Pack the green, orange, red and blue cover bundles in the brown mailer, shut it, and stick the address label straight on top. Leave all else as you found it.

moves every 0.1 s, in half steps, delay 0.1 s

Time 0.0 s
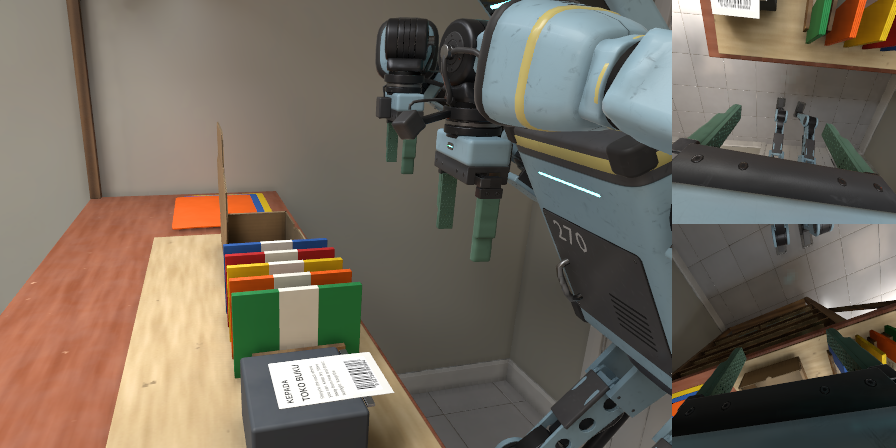C517 R528539478501600499513499401110e546499551 L538546396500600500487500599110e570505327

hold
R501492498e486516497 L500492500e494510500
R503476499499500502500e469538492 L500476500499500502500e482520501
R501460498e463538485 L500460500e481514505
R500450500e468526477 L500450500e484502509
R502448501500500500500e474518473 L502448501500500500500e485498511
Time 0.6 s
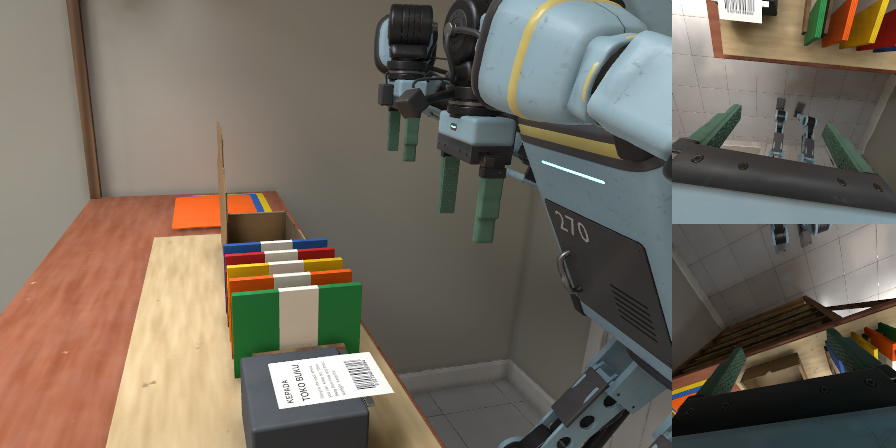C517 R529532478500600499513499401110e541504549 L538540396499600500487500599110e568507327

R503454499e485500479 L500454500e489494511
R500472500e497490490 L500472500e494498509
R498488499501500498500e505484498 L498488499e495504507
R496496499e506486502 L498496499501500498500e498510506
R497506501501500498500 L498506499e496514505
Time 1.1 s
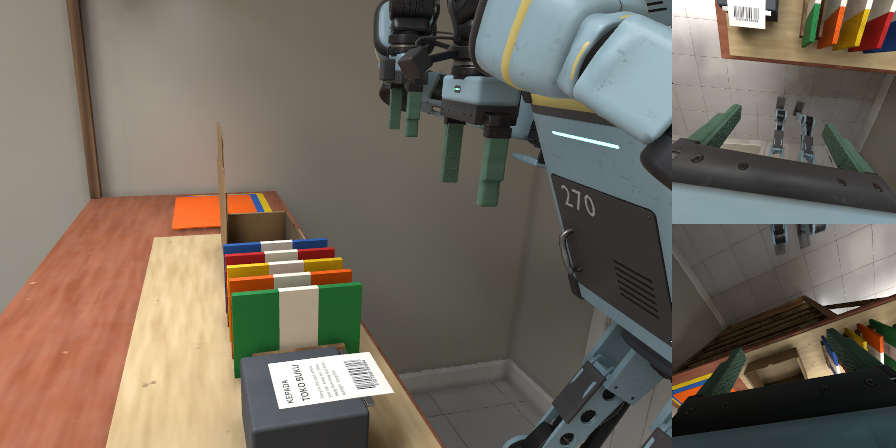C517 R529523478500600499513499401110e538504545 L538531396499600500487500599110e565507330

hold
hold
hold
hold
B501497501
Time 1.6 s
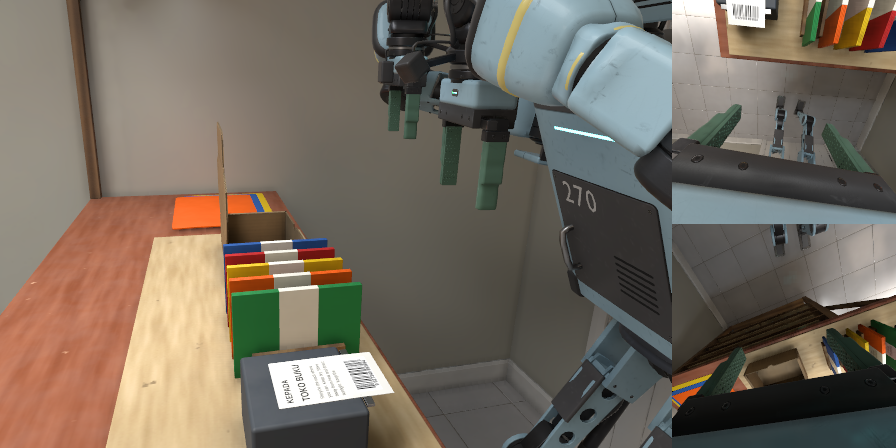C517 R528524479501600500513499401110e538504546 L538532396500600500487500599110e565509330

B501493502
B502489503
B504484504
B505480506
R497500501 B505476507
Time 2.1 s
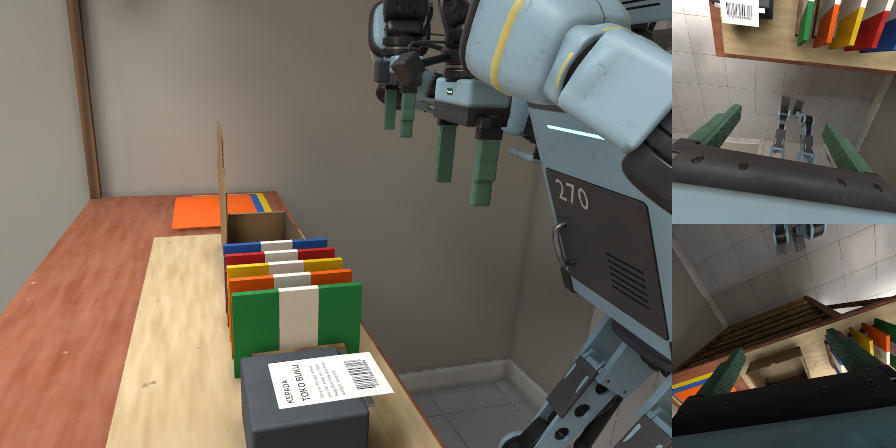C517 R526524483501600500514500401110e536504549 L537531400500600500486500599110e564509334

B506473508
B507470509
B507468510
B507466510
B508464510
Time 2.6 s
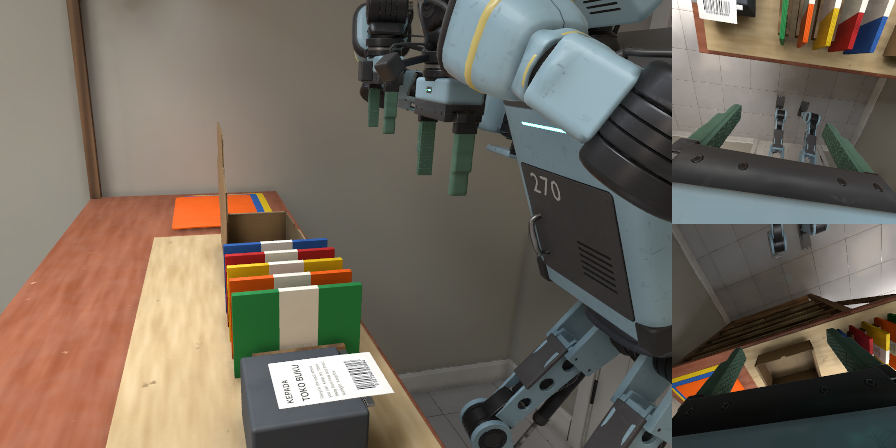C517 R519524494501600500517500401110e527504560 L533532412500600500483500599110e563509346

B509463511
B509462511
B508463511
B508464511
B508465511
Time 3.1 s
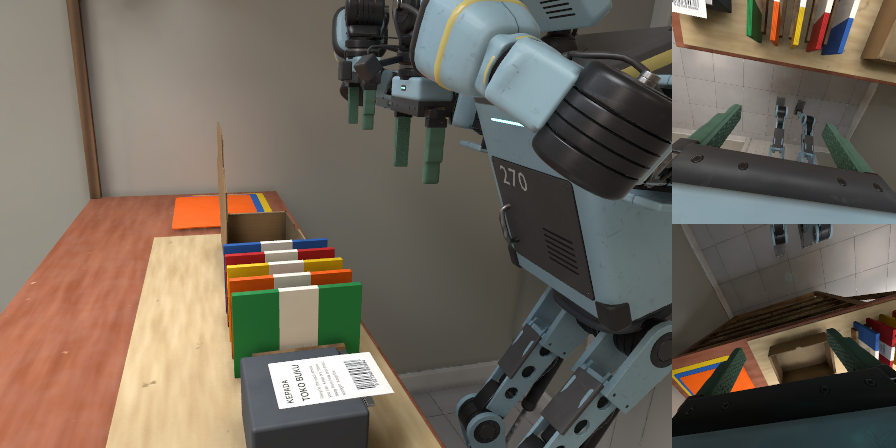C517 R510524509501600500521499402110e516504576 L527532428500600500479500598110e560509363

B507466510
B507469509
B506472508
B506475507
B505478506
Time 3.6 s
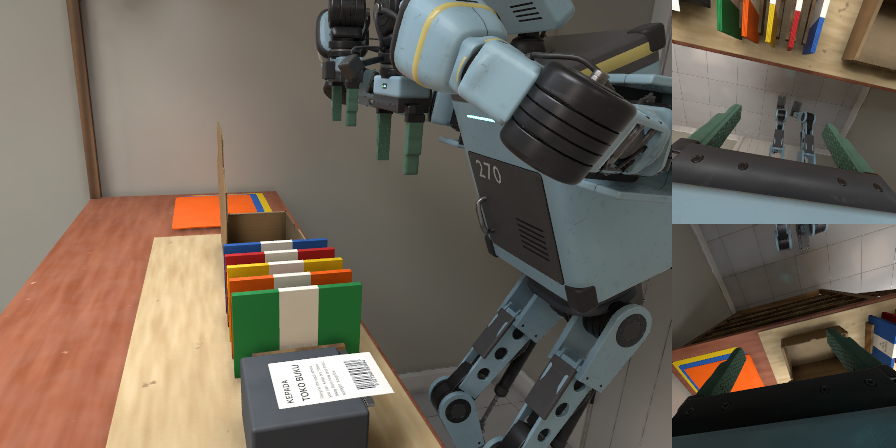C517 R502524522501600500525499403110e505504588 L522532441500600500476500597110e557508378

B504482505
B503487504
B502491503
hold
hold
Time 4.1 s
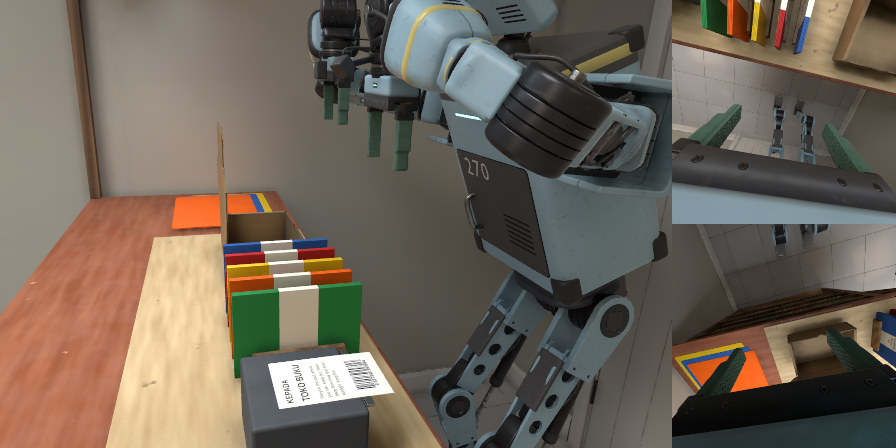C517 R498524527501600500526499403110e499504595 L519532447500600500474500597110e555508385

hold
hold
hold
R497500501500502500460 L496500499500500500460
R486500499498510499460e504490506 L488506480499500502460e516494487
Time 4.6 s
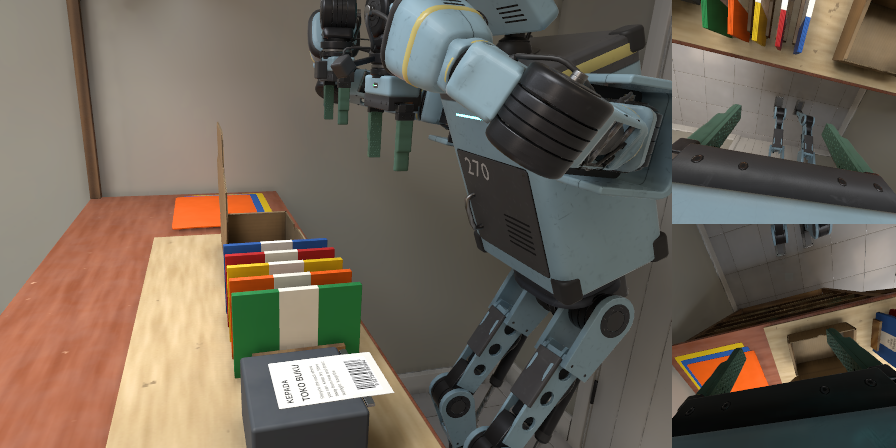C517 R498524527501600500526499403110e499504594 L519531446500600500474500597110e555508385

R467502496496522499460e509480514 L478512459498500506460e531486476
R447502492493538497460e513472516 L460518432498500510460e551474464
R433502490489548496462e514470514 L447526412497500512460e555478464
R424500491488552497500e510474508 L442528402497500514500e547500469
R420500490488554497500e503488499 L441528401496500516500e536516475
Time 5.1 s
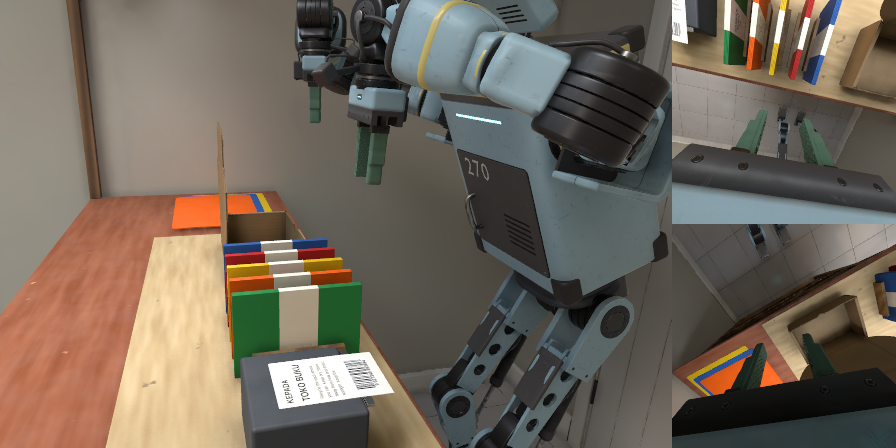C517 R486524525503600493495493400043e501498597 L509536430493600498474500597038e564504379

R421502488489556496500 L439528400494500515500
R422504490489556496500 L441528399494500515500
R422502490488554497500 L442530402497500514500
R420500490488554497500 L445532407497500514500
R420502490488554497500 L455542428496500511500
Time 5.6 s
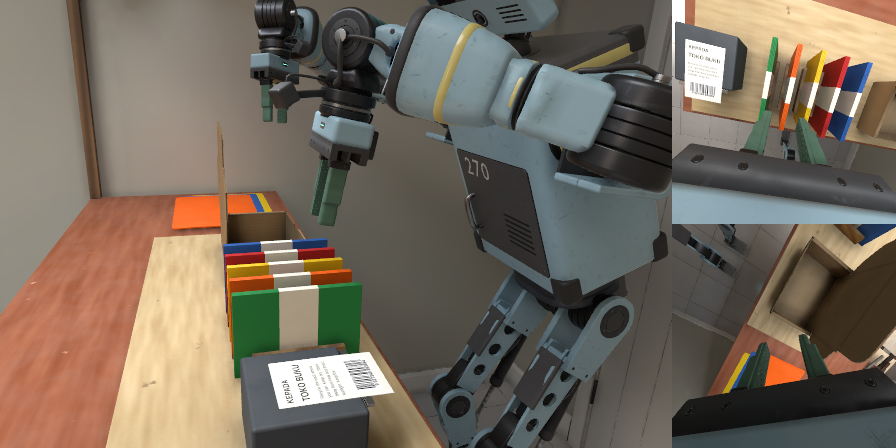C517 R464524523500598482446485417041e500497595 L493544403480598495474500597034e572510373

R420504490488554497500 L472552452497500507500
R422502490488554497500 L485550477
R422502490488554497500 L494540493
R426508490490550498500 L499524502499500502500
R436516492492542499500
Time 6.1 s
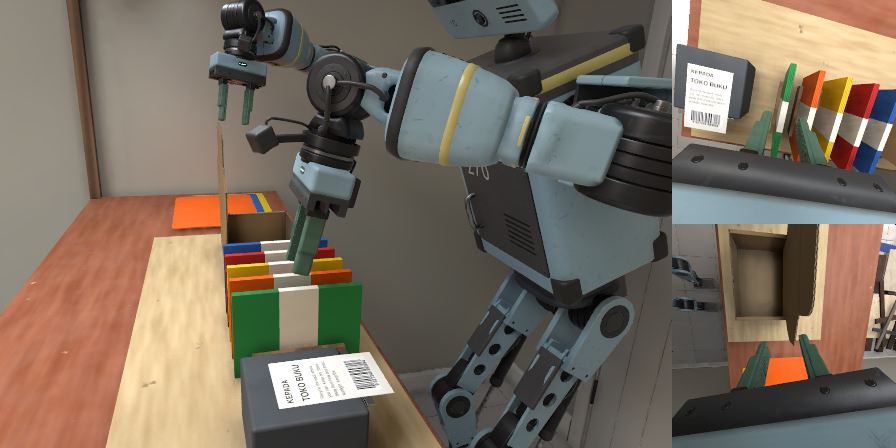C517 R443525520493596473412481457041e498498587 L488556394476597493474500597034e573516372

R459522494494528500500
R481524499496514499500
R494516500
R498506499
hold
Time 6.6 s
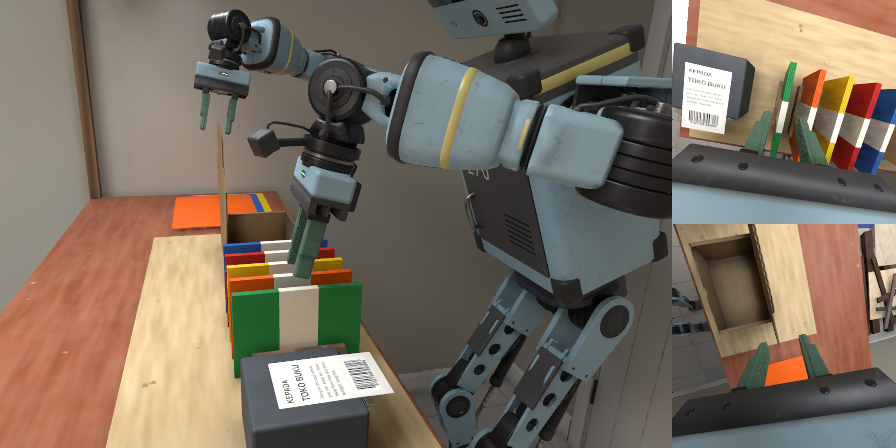C517 R435530520489595472405481474041e497501582 L488556394475597493474500597034e574516372

hold
L500512500500498500500
L498526499
L498540499
L500546500
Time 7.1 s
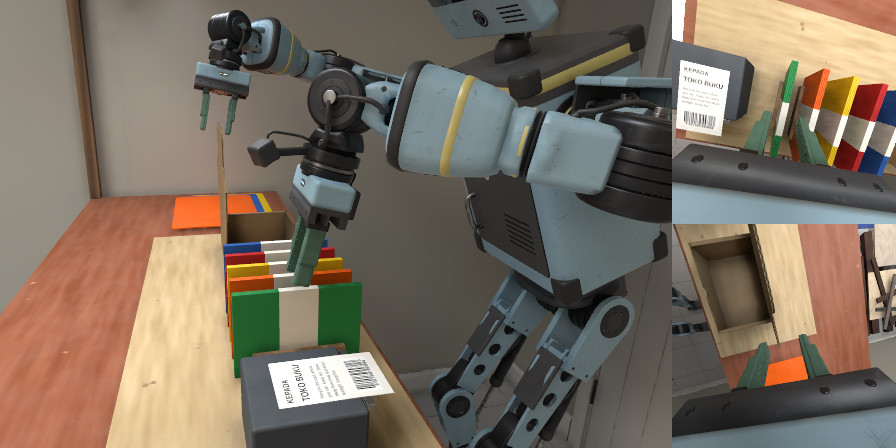C517 R435530520489595472405481474041e497501582 L488560394475597493473500596034e574517372

L500538500
L500526500
L500512500
hold
hold
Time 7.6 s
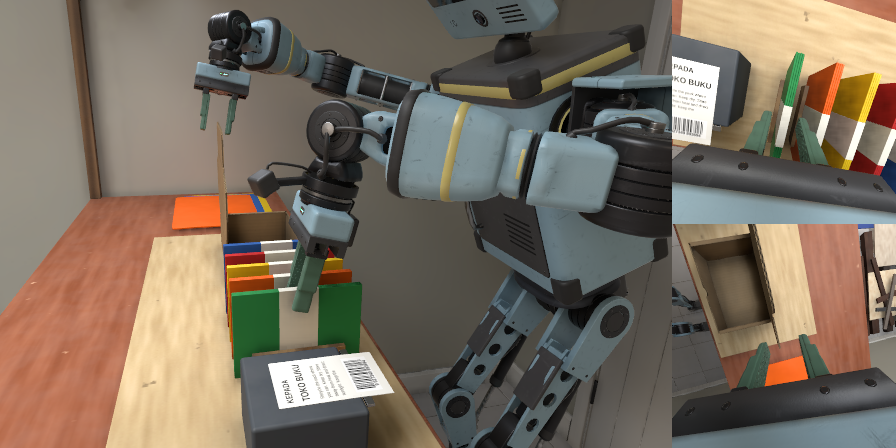C517 R435530520489595472405481474041e497501582 L488567394475597493473500596034e574521372

L500500500500500500466
hold
hold
hold
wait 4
L502486501
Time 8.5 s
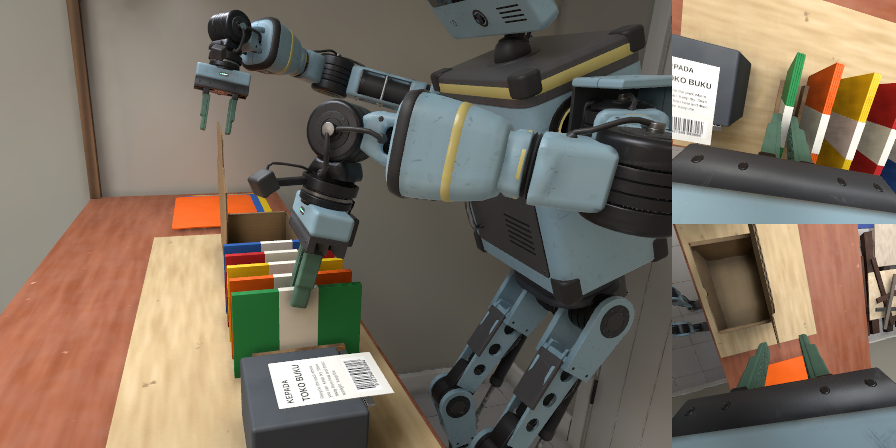C517 R435530520489595472405481474041e497501582 L488567394475597493473500596009e574521372

L502468501
L507440503
L517416505499502502500
L529400507497508503500
L538394513494514504500e520458493
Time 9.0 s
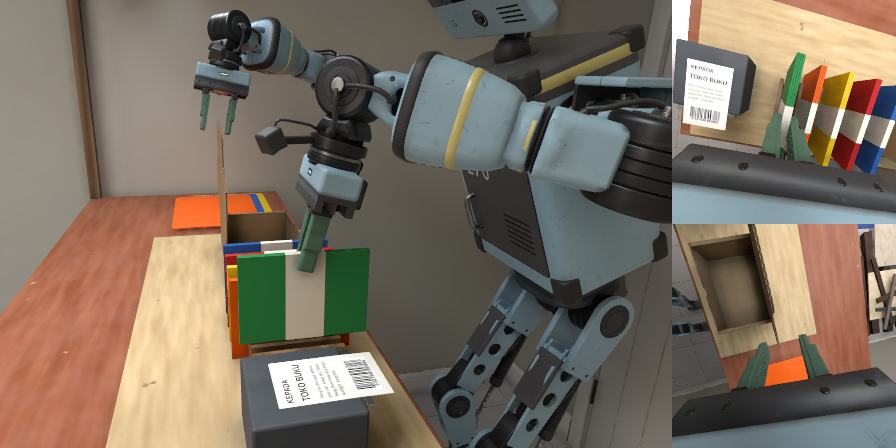C517 R435530520489595472405481474041e497501582 L490553395474596493475500597009e575517371

Re503492503 L538402524490520504500e517460496
L531420540487526506500e506464502
L510444566486532507500
L490470591484534509500
L475490606483536510500
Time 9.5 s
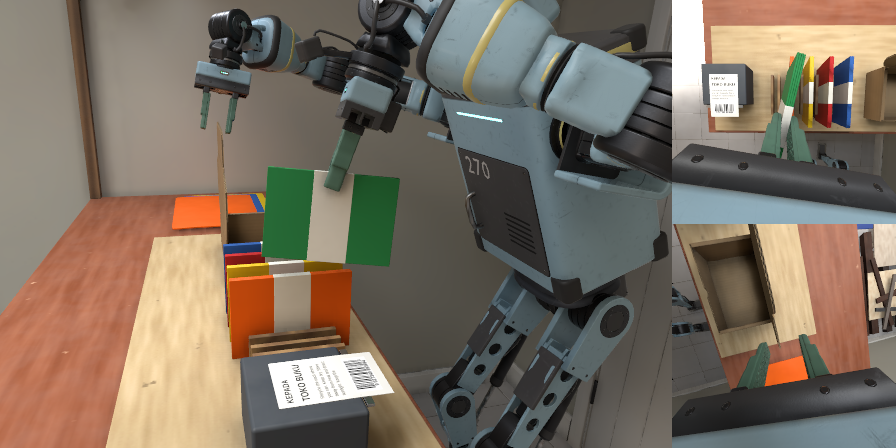C517 R435530519489595472405481474041e497499583 L497532406467594489497510599009e577507371

L467492614483538510500
L467496616483538510500e433480544
L466496618483538510500
L468496618483540510500
L468496618483540510500
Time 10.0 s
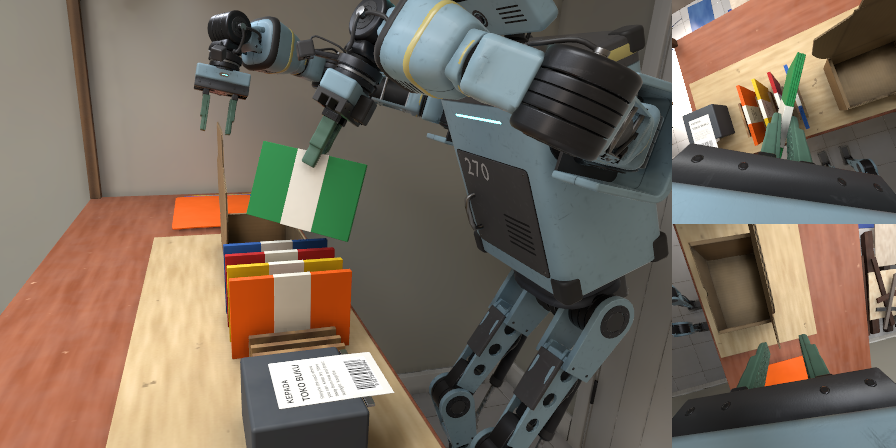C517 R435530520489595472405481474041e497500582 L489531438454588488530528591009e559504382

L467502616483538510500e439482566
L466506613480540512500
L467518605480542513500
L469534595480544513500
L468546586480548513500
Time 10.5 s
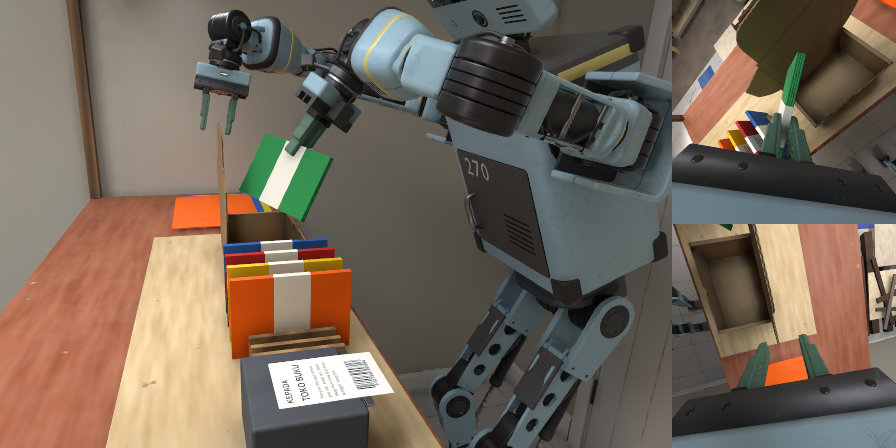C517 R435530520489595472405481474041e497500582 L480534469441580493557548567009e543501400

L467554582478550513500
L469554578478548513500e474516543
L472550571480544512500
L479538552486532509500
L489528534491522507500
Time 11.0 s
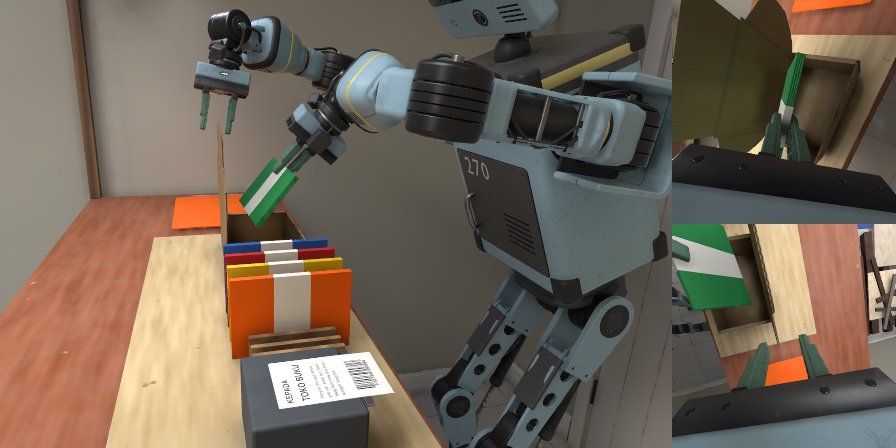C517 R435530520489595472405481474041e497499583 L471547490432573505572564527009e535506413

L494510515
hold
L501500498500500500500
hold
L498502499
L493510497
